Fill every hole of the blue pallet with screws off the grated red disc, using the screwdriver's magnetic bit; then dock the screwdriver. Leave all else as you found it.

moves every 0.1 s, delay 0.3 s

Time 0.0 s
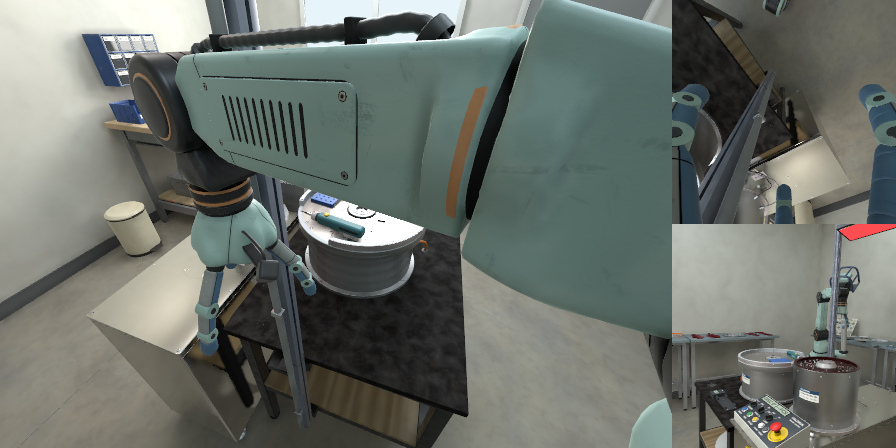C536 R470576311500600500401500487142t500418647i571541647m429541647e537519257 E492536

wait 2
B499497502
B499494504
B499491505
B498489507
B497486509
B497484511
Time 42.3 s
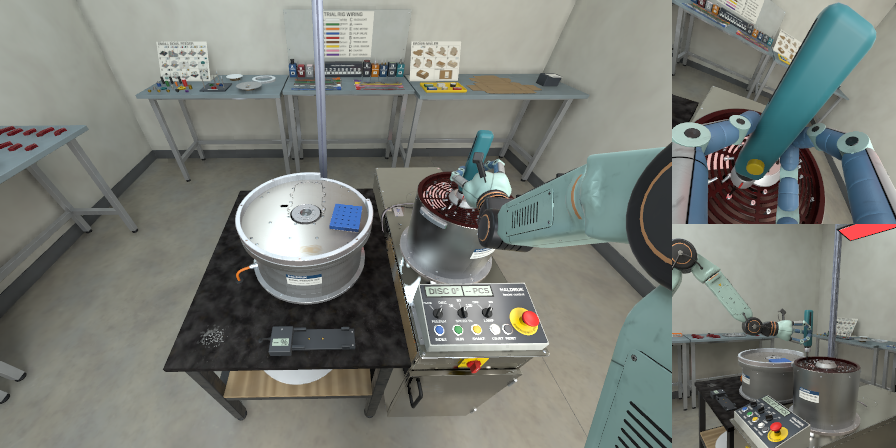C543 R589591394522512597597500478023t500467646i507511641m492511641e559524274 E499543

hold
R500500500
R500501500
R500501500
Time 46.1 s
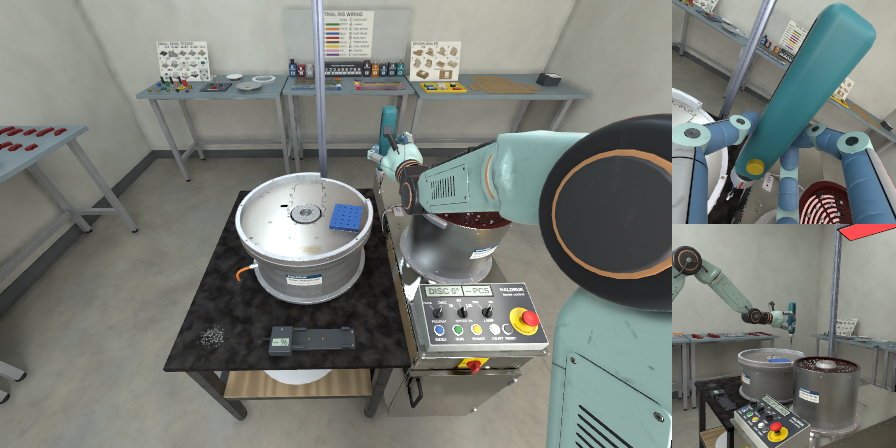C543 R531583412488512599599500512023t500467646i507511641m492511641e546528280 E499543

R469523509500495500500
R481529505501497500500
R492525501501498501500
R498517500
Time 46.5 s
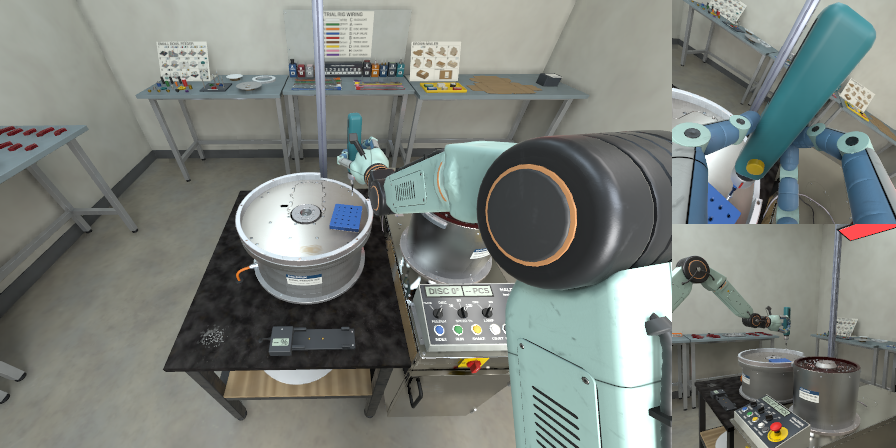C543 R512590417478512597598500522023t500467646i507511641m492511641e541535288 E499543

R500508499
hold
hold
hold
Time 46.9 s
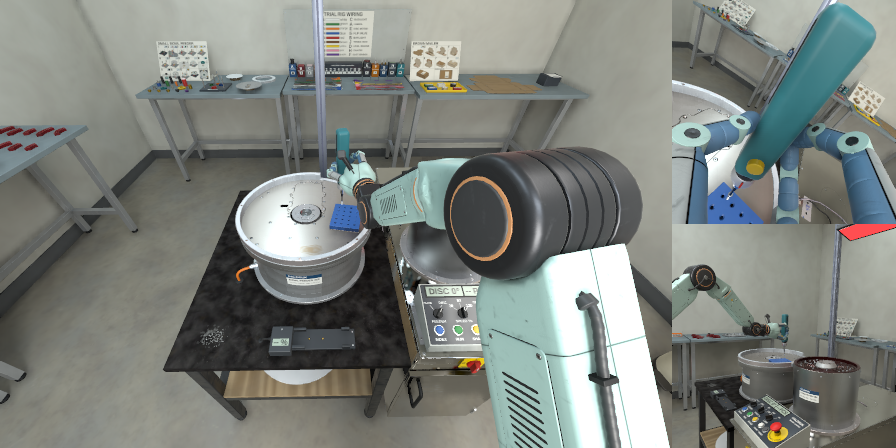C543 R508600418476511596597500524023t500467646i507511641m492511641e539539292 E499543

R498500503
R495501506
R494503505
R496503502
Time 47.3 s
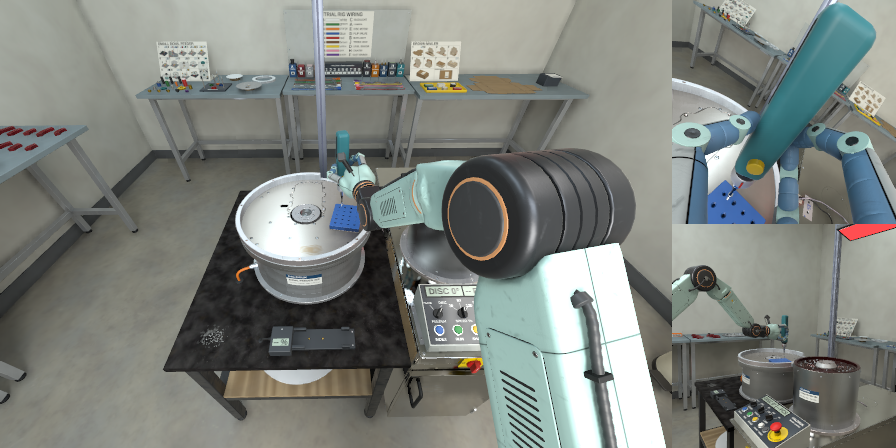C543 R508600418476511596597501524023t500467646i507511641m492511641e539539293 E499543

R499504500
R500505500
R500506500
R500507500
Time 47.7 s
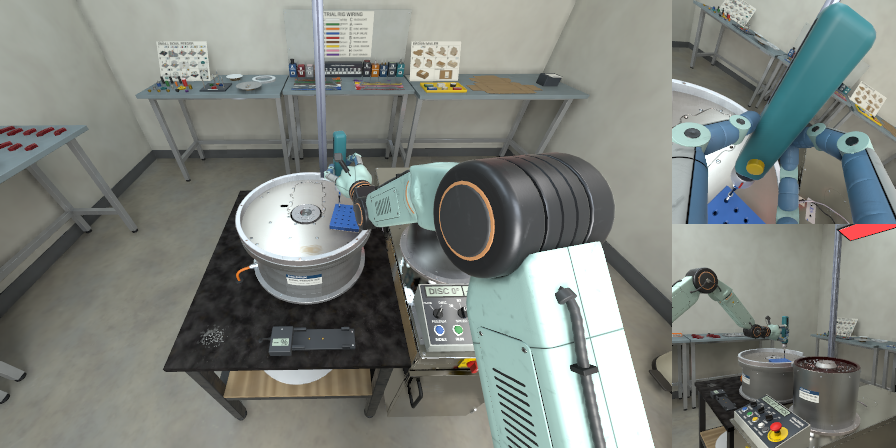C543 R506601420476511596597501524023t500467646i507511641m492511641e538541294 E499543

R500506499
R501504499
R502502499
R504501498
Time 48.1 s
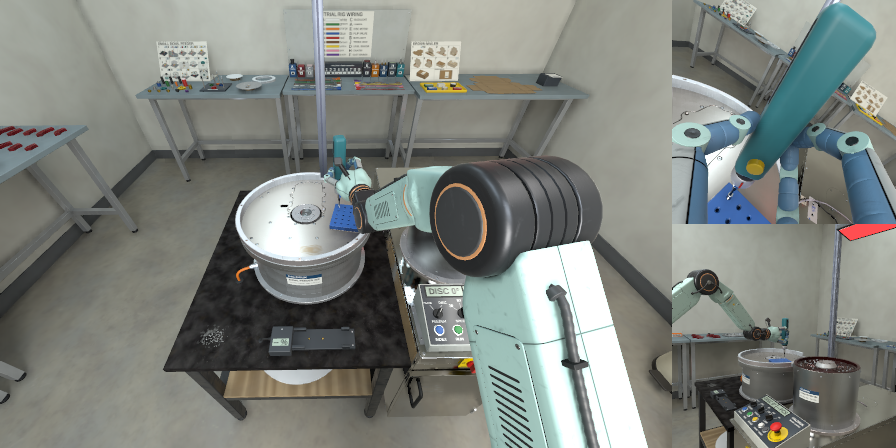C543 R506604420476511596597501524023t500467646i507511641m492511641e538542295 E499543

R506500497
R508500496
R509498496
R509495496
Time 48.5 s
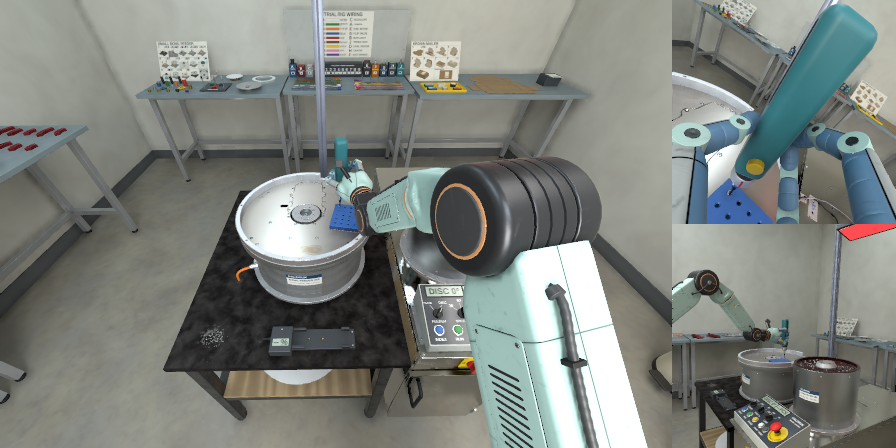C543 R508605419476511596597501524023t500467646i507511641m492511641e539542295 E499543

R510487496500501500500
R512478496499502500500
R516469494500503500500
R523464491500504500500
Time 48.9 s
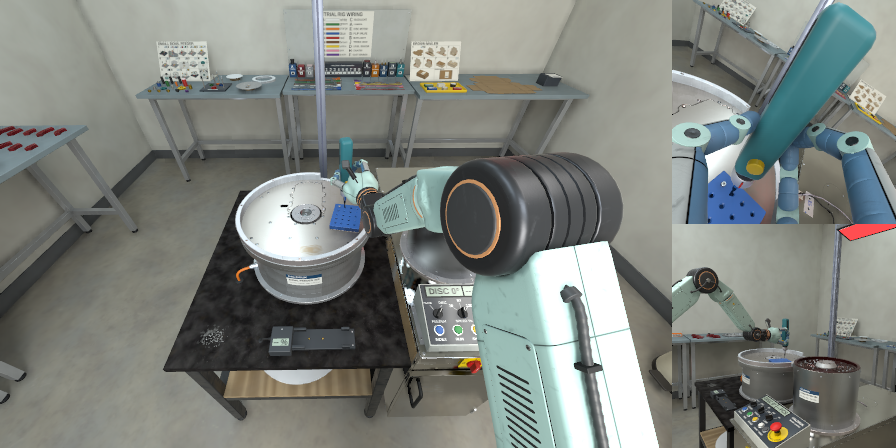C543 R512603417477511597597501523023t500467646i507511641m492511641e541539293 E499543

R531466488500505500500
R538473486500506500500
R541479485500506500500
R543483485500507500500
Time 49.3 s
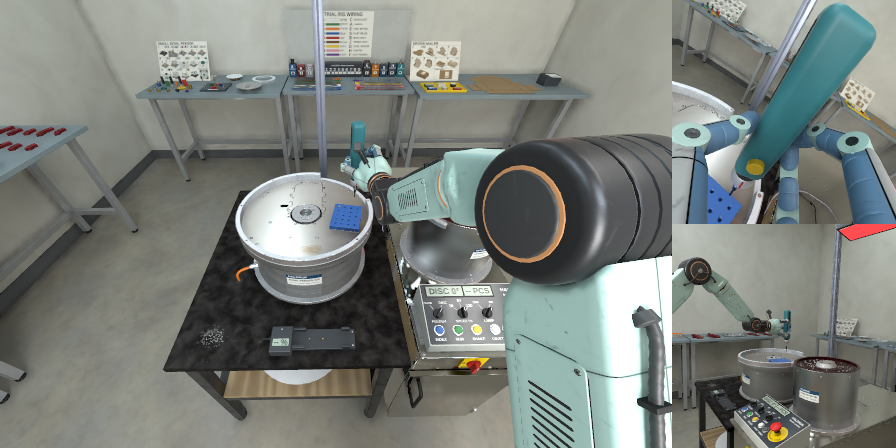C543 R522589413482512598598500518023t500467646i507511641m492511641e545531284 E499543

R544486484500508500500
R545488484500508500500
R545490484500508500500
R545491484500509500500
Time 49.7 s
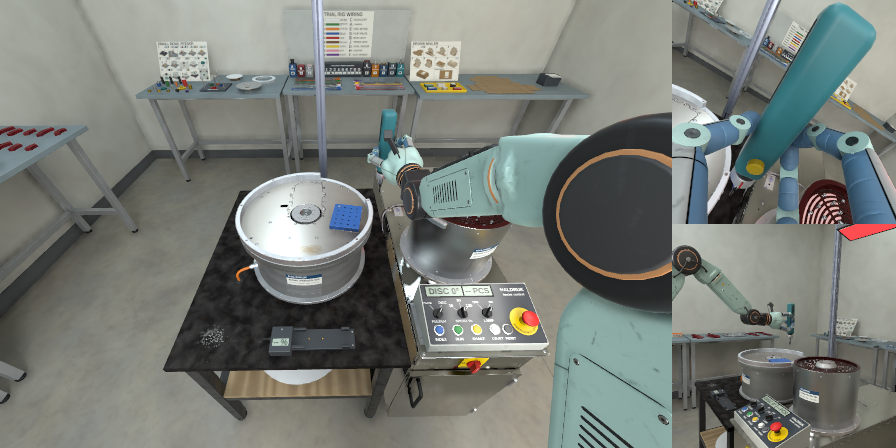C543 R541582406492512599600500508023t500467646i507511641m492511641e550524275 E499543

R545493483500509500500
R545496483500509500500
R546498483500509500500
R544502485500508500500
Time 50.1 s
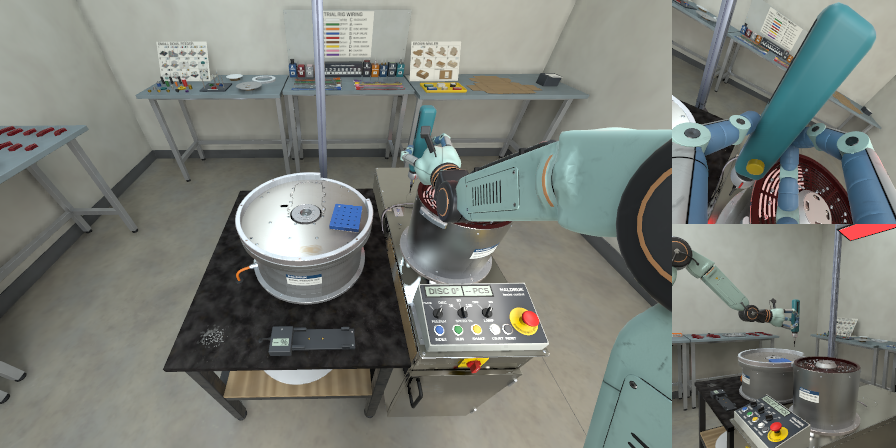C543 R560578399504512599600500496023t500467646i507511641m492511641e553520267 E499543

R536511488500507500500
R524521491500506500500
R512521496
R504516499
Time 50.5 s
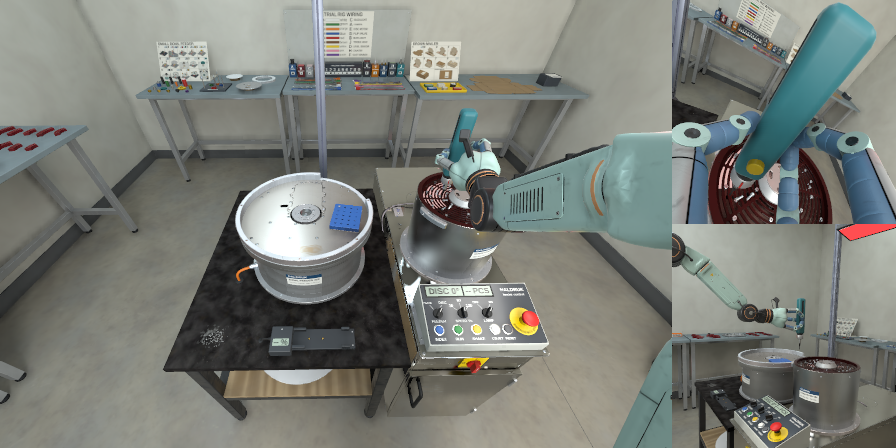C543 R579580392515512598599500484023t500467646i507511641m492511641e556519265 E499543

R500508499
hold
hold
hold
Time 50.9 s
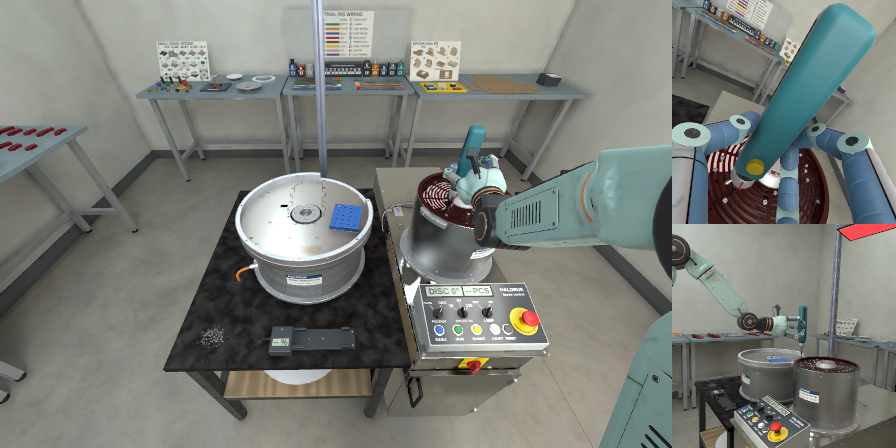C543 R582587391518512598598500482023t500467646i507511641m492511641e557521268 E499543

R500506502
R500512502
R500512501
R500508500
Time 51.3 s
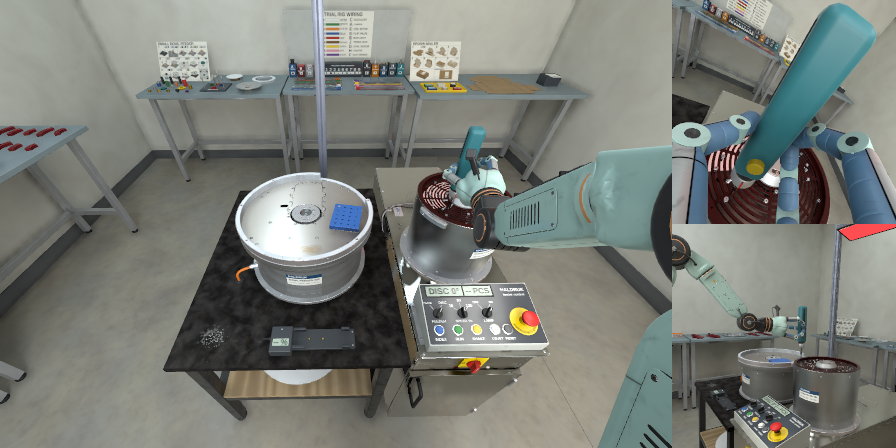C543 R582588391518512598598500481023t500467646i507511641m492511641e557521269 E499543

R500505500
R500503500
hold
hold
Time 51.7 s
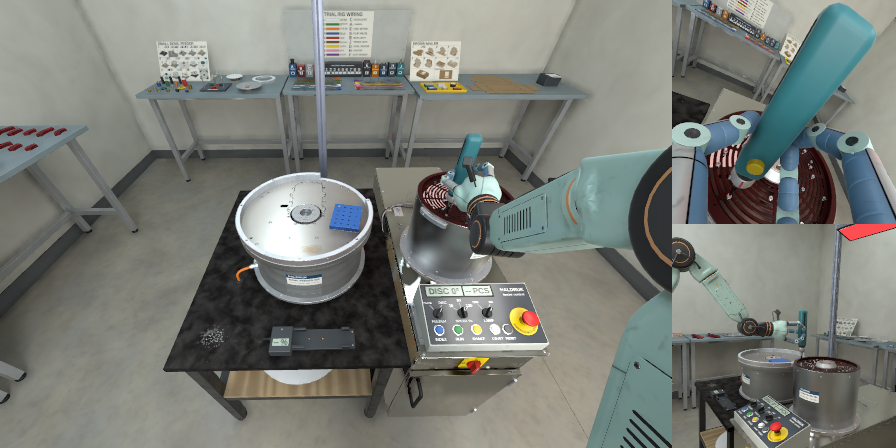C543 R582592392518512598598500481023t500467646i507511641m492511641e557523272 E499543

R500497499
R500492500
R500482500
R499474501
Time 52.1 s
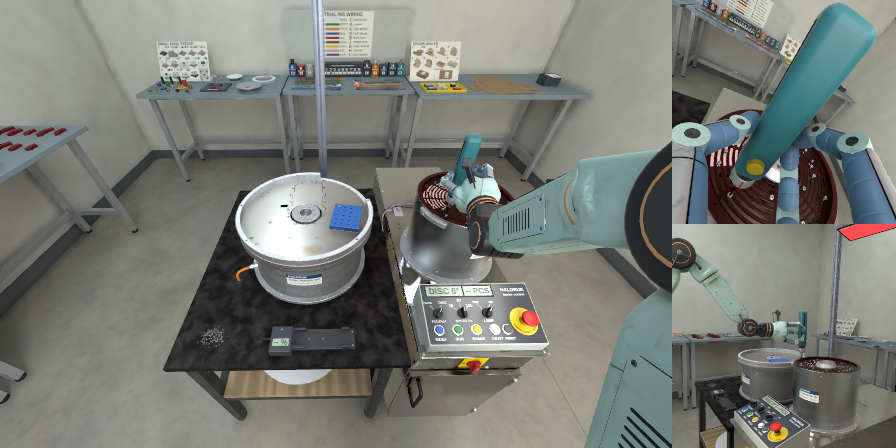C543 R582592391518512598598500481023t500467646i507511641m492511641e557523272 E499543

R489469504500498500500
R477470508500495500500
R463481511500493500500
R455494513500492500500
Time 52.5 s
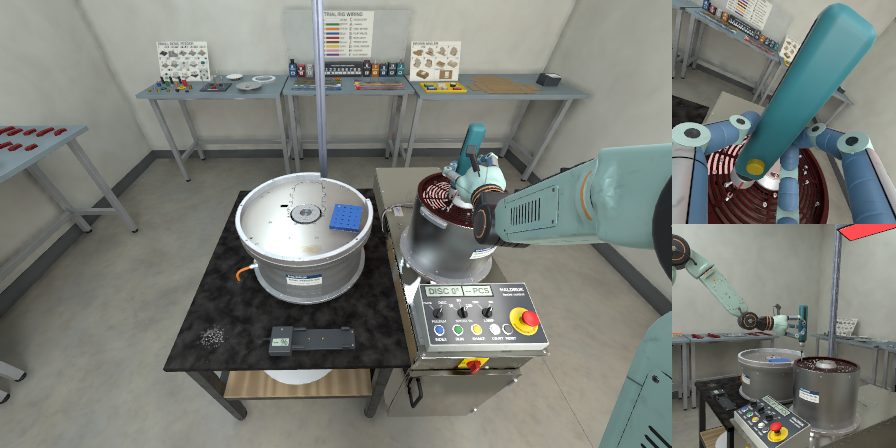C543 R581582392517512598598500483023t500467646i507511641m492511641e556520266 E499543

R450502515500491500500
R450503515501490500500
R450505515501490501500
R451506514500491501500
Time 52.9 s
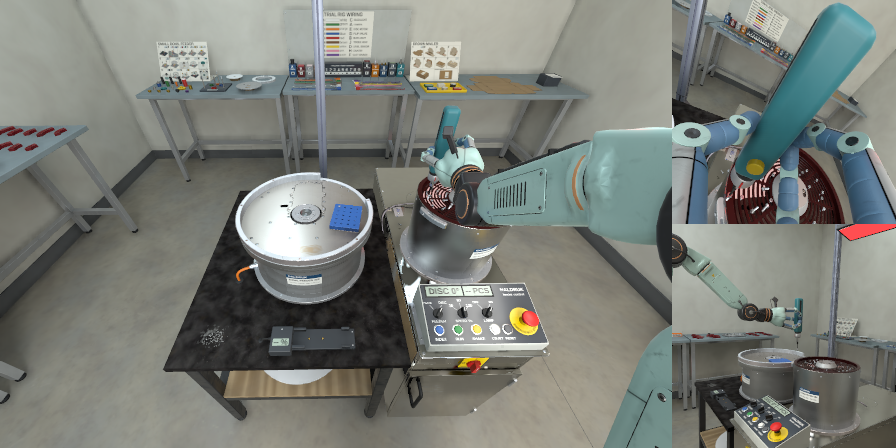C543 R562578398506512599600500494023t500467646i507511641m492511641e553520267 E499543

R451508514500491500500
R451510515500491500500
R452512515500492500500
R452512515500492500500
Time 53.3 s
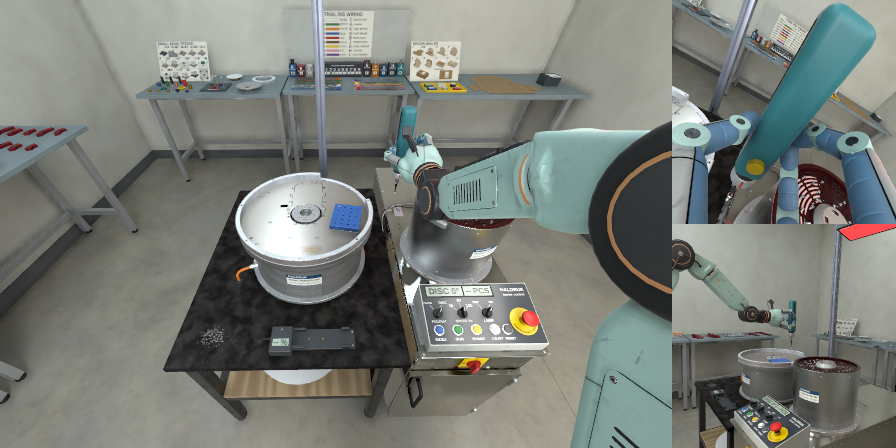C543 R540580405493512599600500507023t500467646i507511641m492511641e549523273 E499543

R452513514500492500500
R455516513500493500500
R465525510501494500500
R477531507501496500500
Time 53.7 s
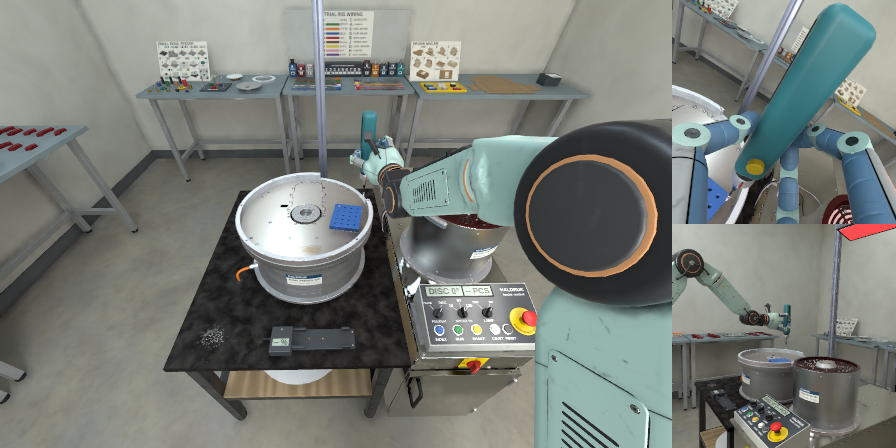C543 R519586412481512597598500519023t500467646i507511641m492511641e544529281 E499543

R489527503500498501500
R497518500
R500508499
hold
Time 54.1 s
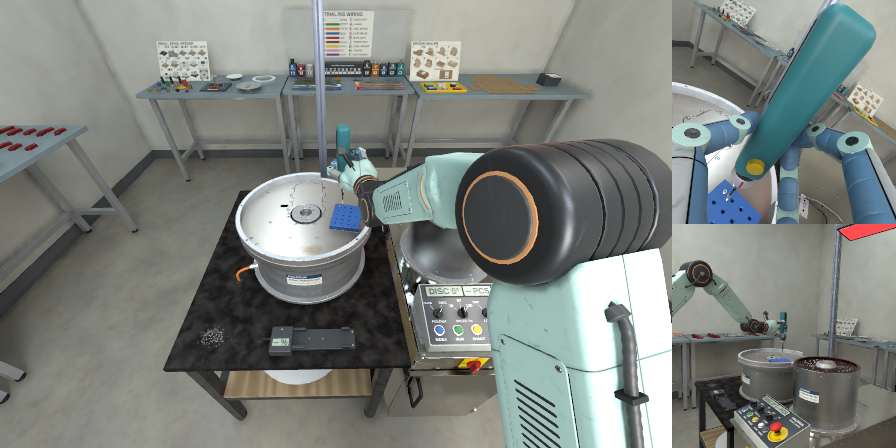C543 R507597415476512596597500524023t500467646i507511641m492511641e540536290 E499543

R500500500
hold
hold
R497500500
R495501500
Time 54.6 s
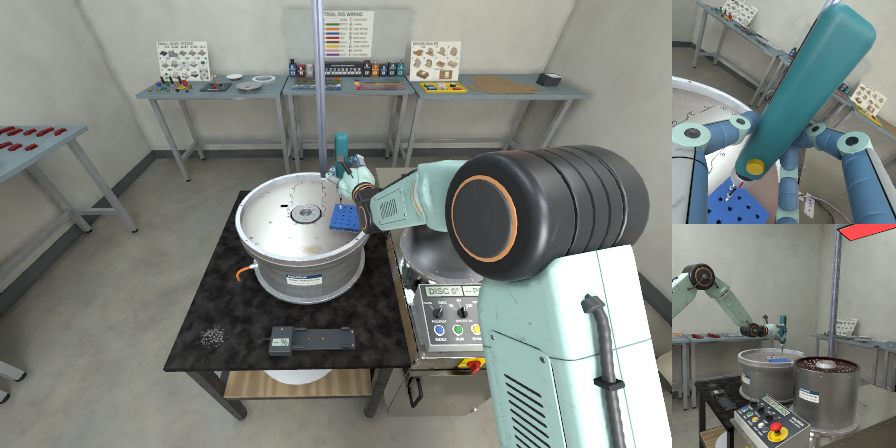C543 R507600415475512596597501525023t500467646i507511641m492511641e539537291 E499543

R495502500
R497503500
R499504500
R500505500
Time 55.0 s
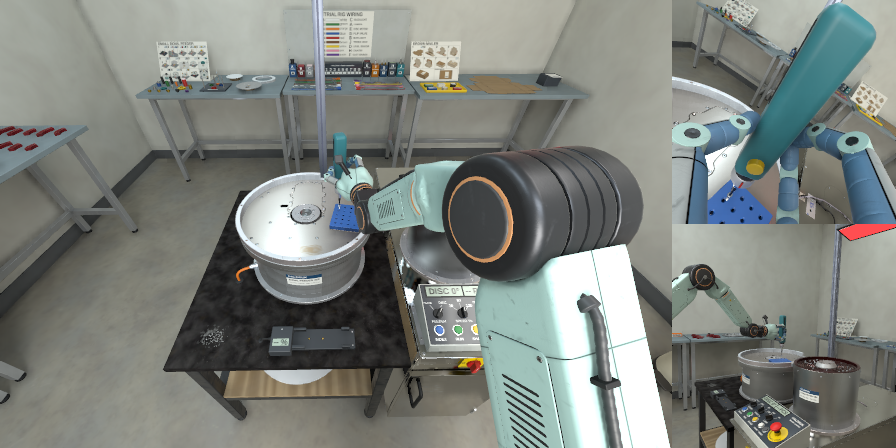C543 R506600415475512596597501525023t500467646i507511641m492511641e539538291 E499543

R500506500
R500507500
R500506499
R501504499
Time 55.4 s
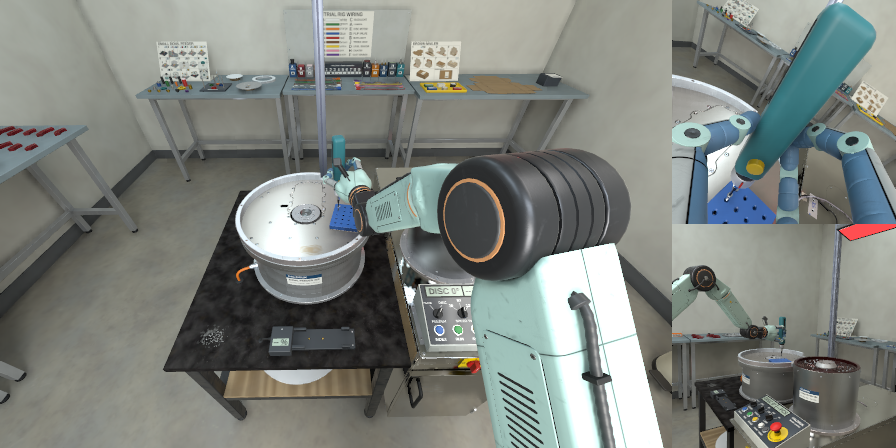C543 R505603415475512596597501525023t500467646i507511641m492511641e538539292 E499543

R502502499
R504501498
R506500497
R507499496
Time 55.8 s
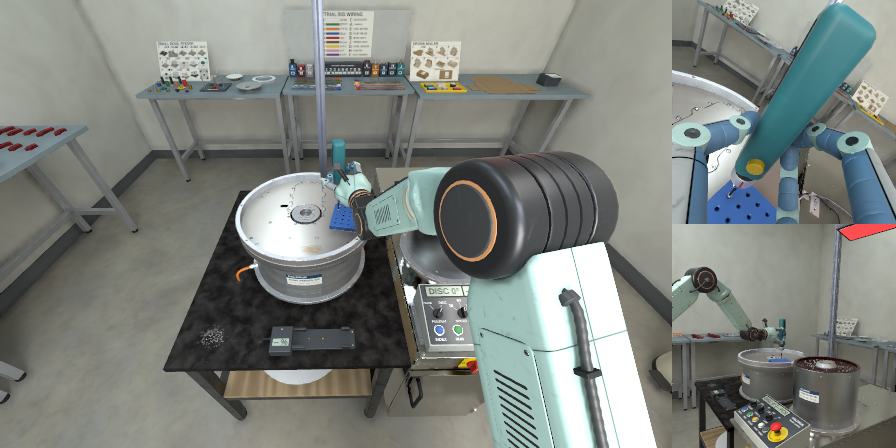C543 R506605415475512596597501525023t500467646i507511641m492511641e538540293 E499543

R508498496
R509495496
R510487496
R512478495500502500500
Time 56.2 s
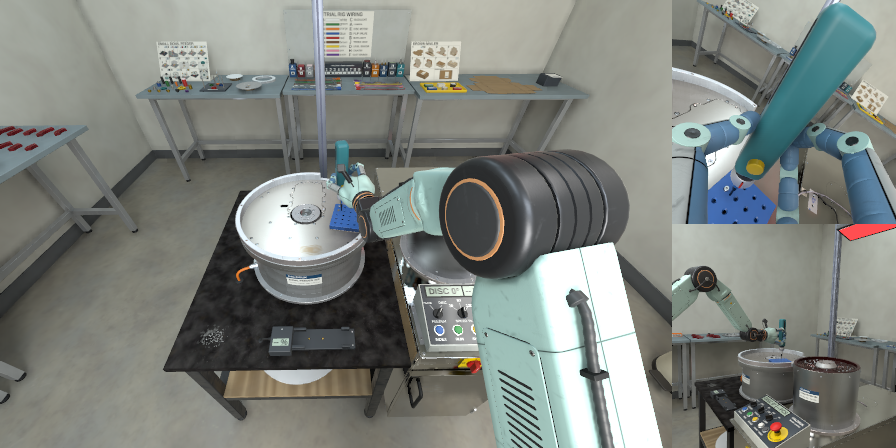C543 R509605414476512596597501525023t500467646i507511641m492511641e540539292 E499543

R518468493500503500500
R524464491500504500500
R532467488500505500500
R538473486500506500500
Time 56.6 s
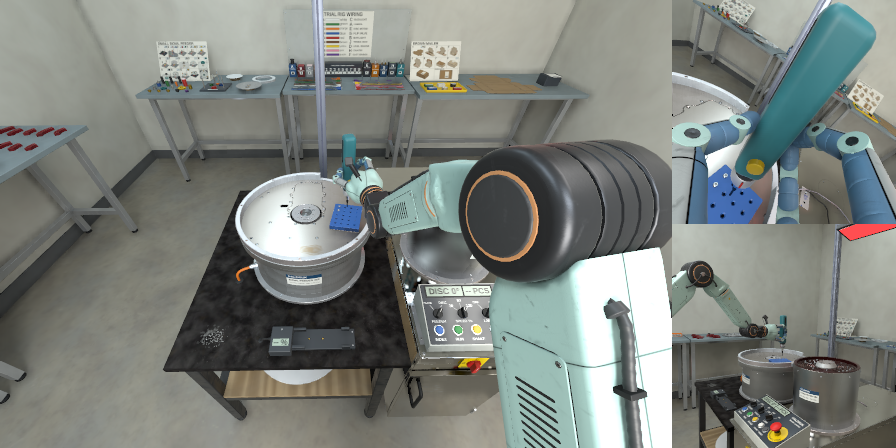C543 R515596411478512597597500522023t500467646i507511641m492511641e543533287 E499543

R542480484500507500500
R544484484500508500500
R546486484500508500500
R545488483500508500500
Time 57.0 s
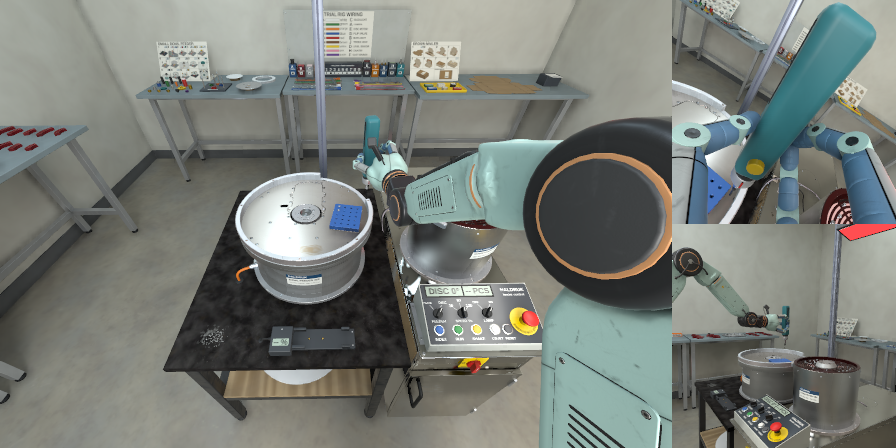C543 R530584405486512598599500514023t500467646i507511641m492511641e548525276 E499543

R545490483500509500500
R546492483500509500500
R547494483500509500500
R546495483500509500500
